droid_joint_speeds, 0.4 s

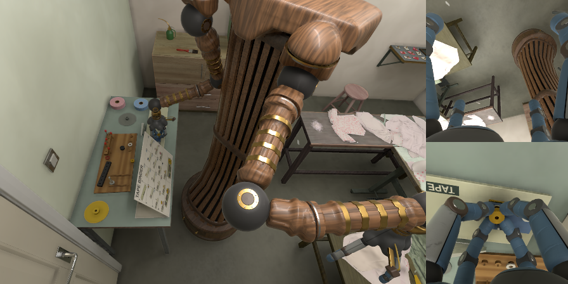R joints 2 -32 28 100 15 -72 -43, 198 -456 47, 0 0 -100, 98 21 0, 20, tips 0 -20 178, 19 1 179, 0 20 178, -20 0 178. L joints 14 83 87 125 -86 -97 21, 219 691 601, 0 0 -100, 94 -34 0, 195, tips 0 110 179, 110 0 179, 0 -110 179, -110 0 179. Torso joints 756. Base. Camera 734 451 1339, -48 -38 -79, -71 70 10

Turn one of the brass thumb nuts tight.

[-0.21, -0.07, 0.06, 0.00, 0.07, 0.06, -0.32, 0.87, 0.000, -0.019, 0.004, 0.026, -0.001, 0.009, 0.000, 0.023, 0.007, -0.026, 0.003, 0.009, 0.00, 0.00, 0.00, 0.01, 0.00, 0.00, -0.01, 0.00, 0.000, 0.000, 0.000, 0.000, 0.000, 0.000, 0.000, 0.000, 0.000, 0.000, 0.000, 0.000, 0.000, 0.000, 0.000, 0.000]
